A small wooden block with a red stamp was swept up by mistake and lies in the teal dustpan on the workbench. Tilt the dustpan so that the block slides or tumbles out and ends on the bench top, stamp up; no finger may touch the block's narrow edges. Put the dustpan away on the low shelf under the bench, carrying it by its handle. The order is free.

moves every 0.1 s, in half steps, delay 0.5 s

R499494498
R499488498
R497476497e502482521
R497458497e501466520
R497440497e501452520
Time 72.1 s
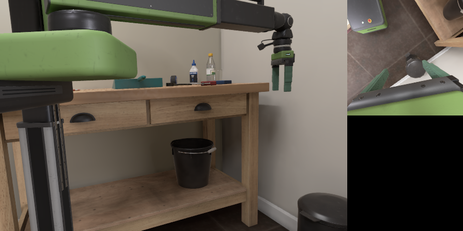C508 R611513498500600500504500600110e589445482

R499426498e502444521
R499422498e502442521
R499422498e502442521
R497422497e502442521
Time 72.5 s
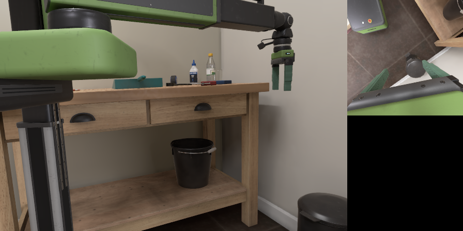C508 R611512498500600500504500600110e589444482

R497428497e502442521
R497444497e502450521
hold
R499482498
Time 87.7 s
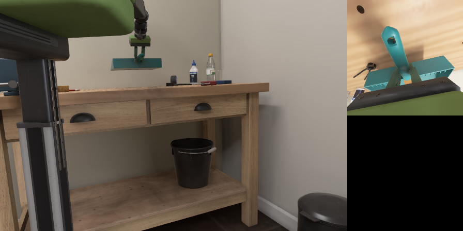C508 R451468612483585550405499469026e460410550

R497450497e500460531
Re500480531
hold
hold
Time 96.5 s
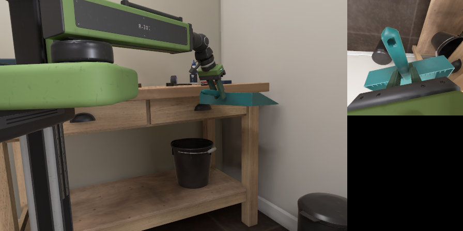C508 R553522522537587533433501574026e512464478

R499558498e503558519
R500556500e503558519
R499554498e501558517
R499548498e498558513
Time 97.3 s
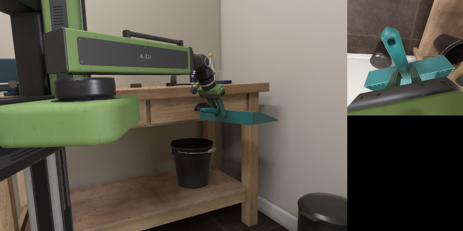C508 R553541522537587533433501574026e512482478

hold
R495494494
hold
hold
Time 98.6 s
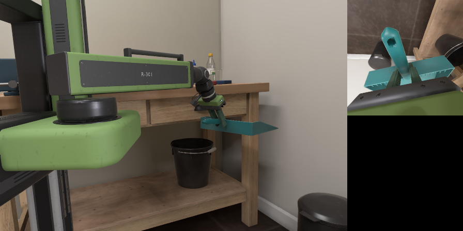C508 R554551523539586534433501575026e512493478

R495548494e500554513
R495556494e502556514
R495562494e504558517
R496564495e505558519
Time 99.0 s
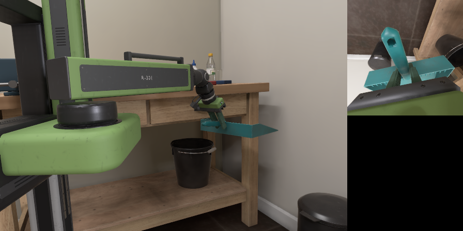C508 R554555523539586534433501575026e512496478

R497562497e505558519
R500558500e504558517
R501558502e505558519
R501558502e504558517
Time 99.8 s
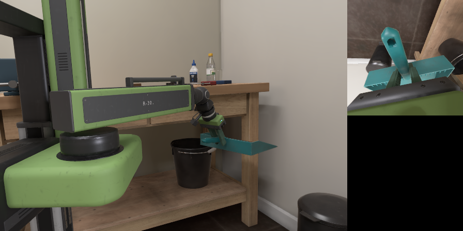C508 R553574522537587533433501574026e512515478

R501558502e504558517
R501558502e504558517
R500560500e504558517
R500560500e504558517
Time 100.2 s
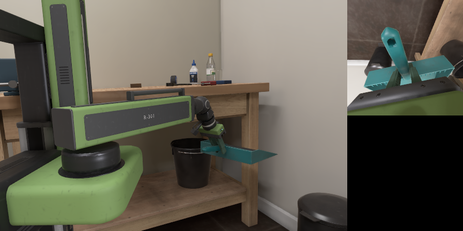C508 R553584522537587533433501574026e512525478

R499560498e503558516
R499558498e502558514
R499558498e502558514
R500558500e502558514
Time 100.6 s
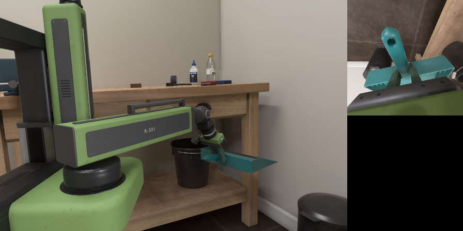C508 R553594522537587533433501574026e512535478

R500558500e503558516
R500558500e502558514
R499558498e502558514
R499560498e503558513
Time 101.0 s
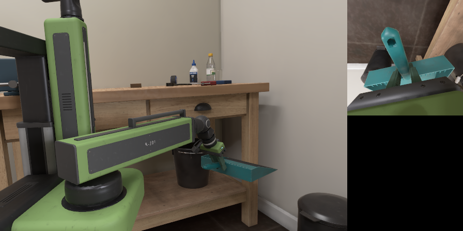C508 R553604522537587532433501574026e512545479

R499558498e503558513
R499560498e503558513
R499560498e503558513
R499558498e503558513
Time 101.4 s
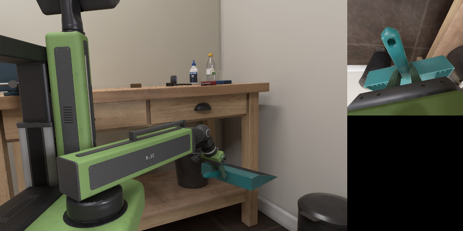C508 R553614522537587533433501574026e512555479

R500556500e502558512
R500558500e503558513
R500558500e502558512
R499558498e502558512
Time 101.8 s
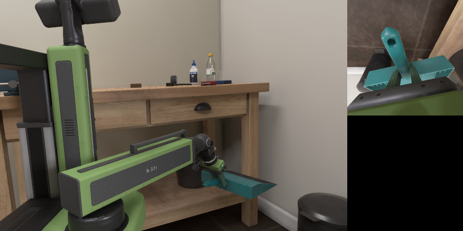C508 R553624522537587533433501574026e512565479

R499556498e501558510
R499552498e499558508
R499546498e494558505
R499536498e497548505
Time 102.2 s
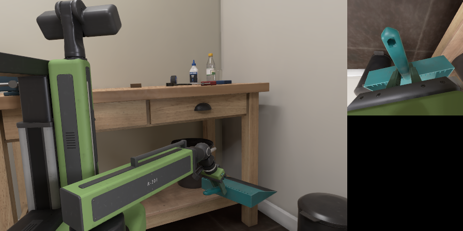C508 R553634522537587533433501574026e512575479

R500526500e498536507
R499514498e501522510
hold
hold
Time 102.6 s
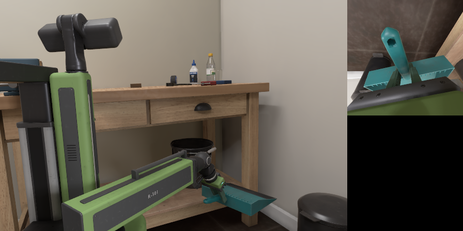C508 R553644522538587533433501574026e512585479

hold
R495490504503498497500
R482490515503494497500
R460490534503488497500
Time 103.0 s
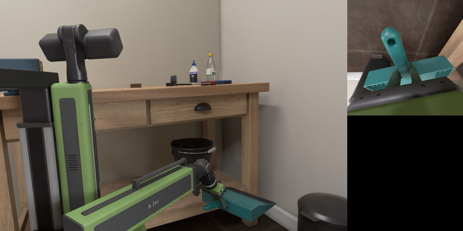C508 R553650522539586534433501574026e512592479

R431490555503482497500
R407490570503476497500
R389488583505470496500
R381488582505468496500
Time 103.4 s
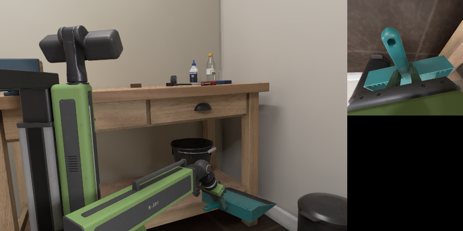C508 R553651523538586534433501574026e512592479

R372488581506468498500
R370490573504470499500
R368490567504470499500
R367490563504470499500
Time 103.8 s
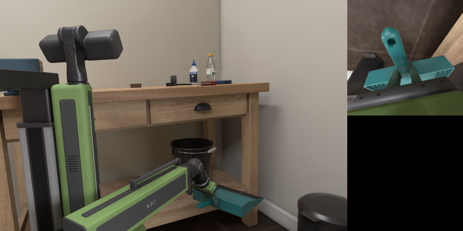C508 R540650534534585539424501565026e503592485

R363486561506468498500
R359488553504468499500
R360488548504470499500
R356490538503470500500
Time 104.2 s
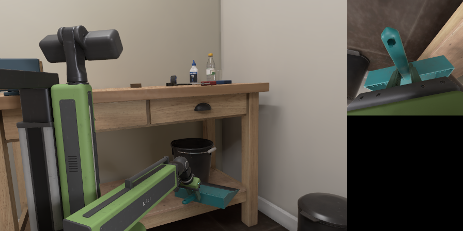C508 R521650545528585545415501552026e493592490

R358488536504470499500
R358488533504470499500
R357486542506470500500
R361488552504470502500
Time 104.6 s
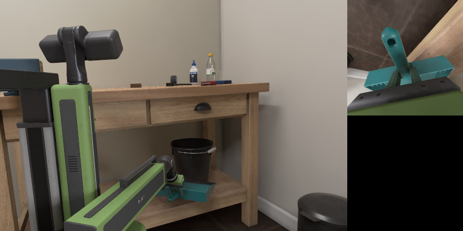C508 R499650556520584550407501536026e480593496

R375490572503472500500
R386490591503474500500
R399490606503476500500
R409488616503478500500
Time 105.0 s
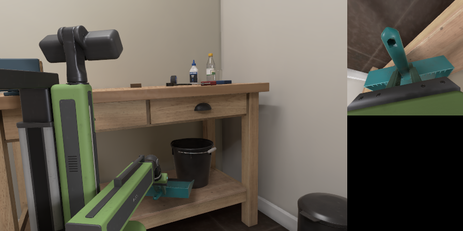C508 R476650562512584553402501519026e465592500

R424488624503480500500
R438488628503484500500
R447486629504486502500
R458486621504490502500
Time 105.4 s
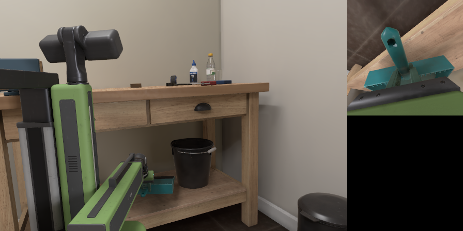C508 R453650576502584554400501502026e451592513

R470482604506492500500
R483484579
R493484550
R497486524503498500500
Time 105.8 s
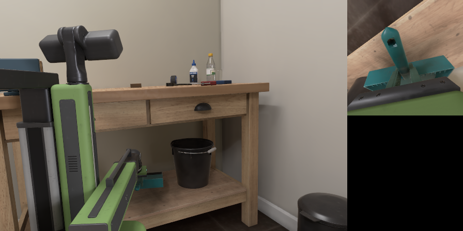C508 R442650593496584554400501492026e445592528

hold
R500486500
R502486499
hold
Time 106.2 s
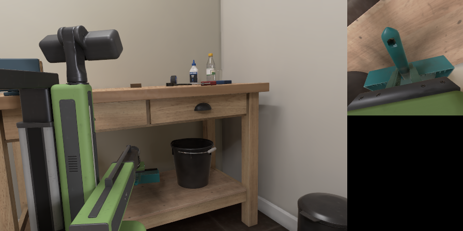C508 R437650609494584554401501487026e442592545

R502486499
R498486501504500502500
R498492501
R498506501e502522512
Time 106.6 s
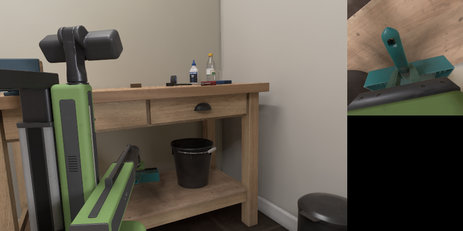C508 R437650611493584554401501487026e442592548

R500526500e500538513
R500544500e500552516
R500558500e500558521
R499560498e500558521
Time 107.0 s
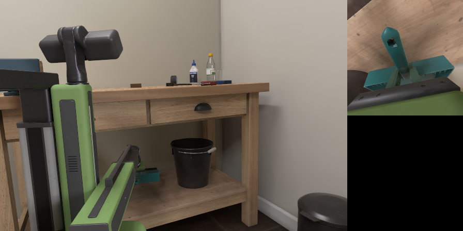C508 R437650611493584554401500487026e442593548

R499558498e499558517
R499552498e499558511
R500550500e501558510
R500550500e501558510
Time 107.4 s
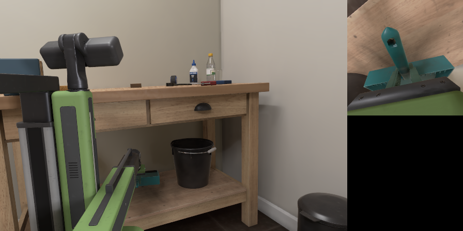C508 R437657611493584554401500487026e442598548

R500546500e501558507
R500536500e501554502
Re501534504
hold
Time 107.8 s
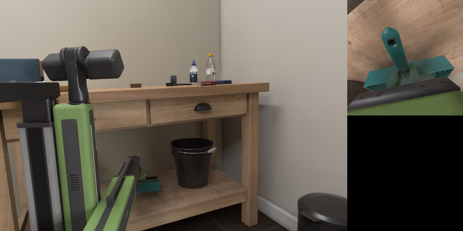C508 R437668611493585553401500487026e442610549

hold
hold
hold
R499486498
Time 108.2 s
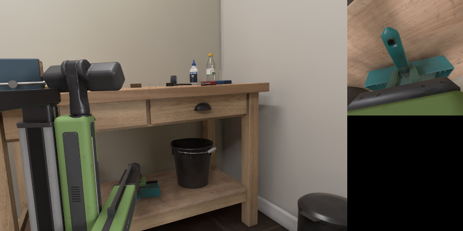C508 R437676611493584554401500487026e442618549

R499488498
R499490498
R500492500
R500494500
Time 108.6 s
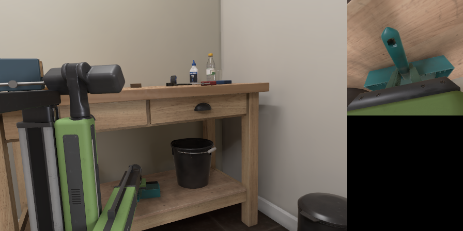C508 R437677611493584554401500487026e442620548

R500494500
R500496500
R500496500
R499488498e501498510
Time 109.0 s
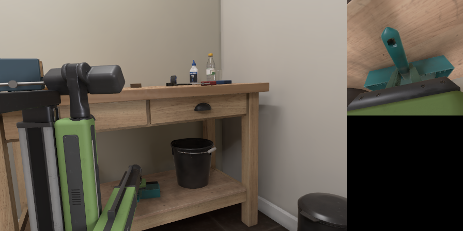C508 R437678611493584554401500487026e442620548

hold
hold
hold
hold
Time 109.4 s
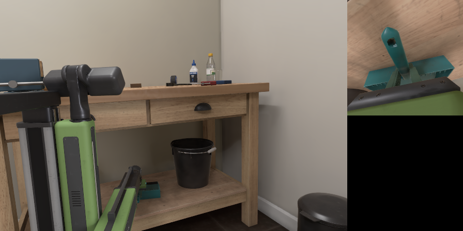C508 R437679611493583555401500487026e442621548

R500490497
hold
hold
hold
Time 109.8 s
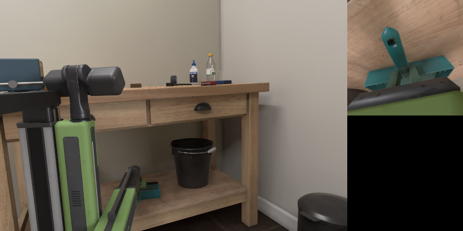C508 R437679611493583555401500487026e442621548

R501490502499500498540
R501490502499500498540
R497486503500500500540
R496488498498500501534
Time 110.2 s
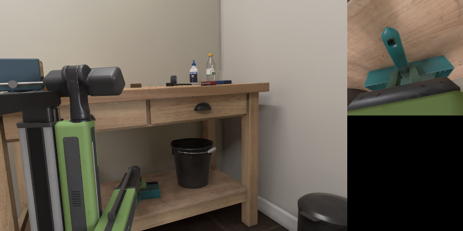C508 R437679611493583555401500487026e442622547

hold
hold
hold
hold
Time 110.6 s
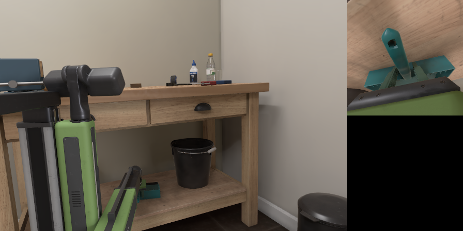C508 R437679611493583555401501487056e442622548

hold
R503488500
R502482499
R500470500e501480510
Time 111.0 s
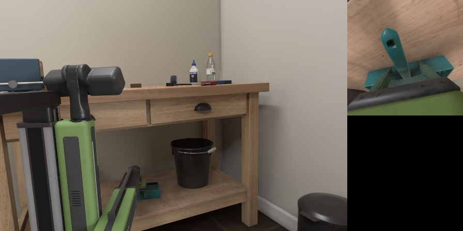C508 R437679611492583555401500487082e442621548

R500450500e499464508
R500432500e500450506
R500418500e500442500
R499416498e500442500
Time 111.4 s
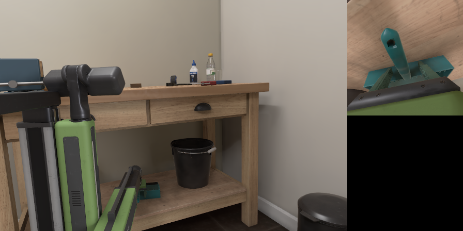C508 R437678611492583555401500487082e442621548

R499418498e500442503
R499422498e500442506
R500422500e499442508
R500426500e499442514
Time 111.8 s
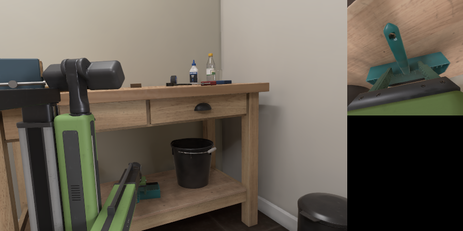C508 R437671611492583555401500487082e442614547

R500436500e498442520
R500454500e498460520
hold
hold
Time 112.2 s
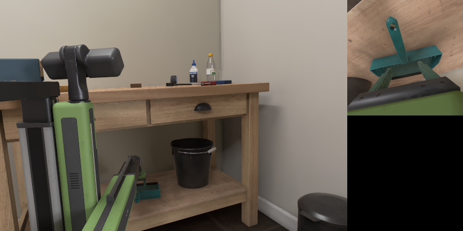C508 R437662611492582556401500487082e442606546

R499490498
hold
hold
hold
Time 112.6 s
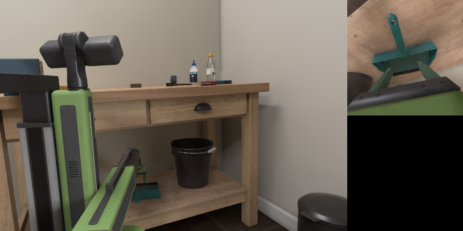C508 R437654611493583555401500487082e442597547

hold
hold
hold
hold
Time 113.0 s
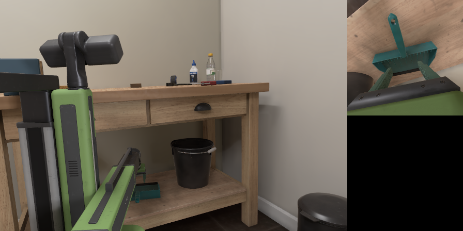C508 R437654611492583555401500487082e442596548

hold
hold
hold
hold
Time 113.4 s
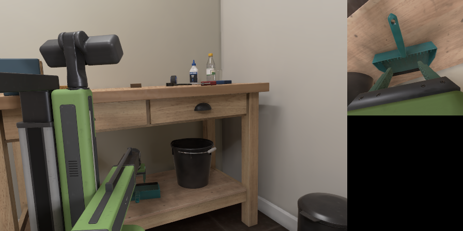C508 R437654611492583555401500487082e442596548

hold
hold
hold
hold
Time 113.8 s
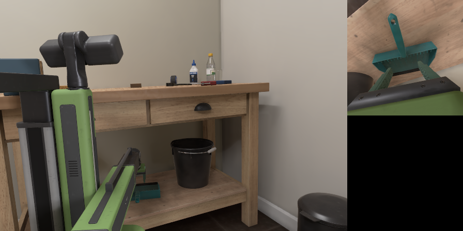C508 R437654611492583555401500487082e442596548

hold
hold
hold
hold
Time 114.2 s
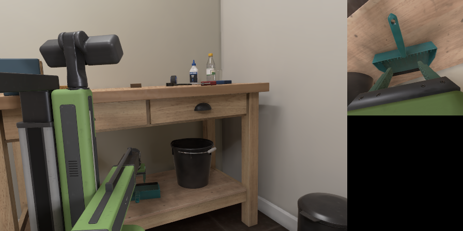C508 R437654611492583555401500487082e442596548

done
